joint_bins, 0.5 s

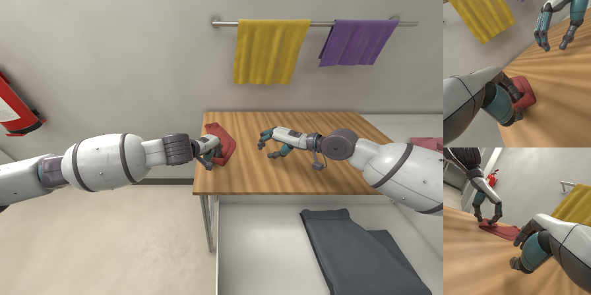R joints 74 65 -54 115 80 -26 -11, 721 -188 220, 32 35 -88, 59 66 47, 30, tips 21 33 153, 30 83 155, 6 84 154. L joints 98 47 -83 120 27 -56 61, 715 34 179, 24 -12 -96, -87 42 -26, 24, tips 22 -38 151, 30 -80 153, 6 -85 153. Torso joints 383. Base. Head 0 42. Camera 235 0 673, 74 0 -67, 0 -100 0

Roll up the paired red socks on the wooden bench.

128 128 128 128 127 128 129 66 128 128 128 128 128 128 128 128 128 121 129 131 129 110 135 135 0 129 114 124 127 139 125 128 136 127 128 128 128 128 128 128
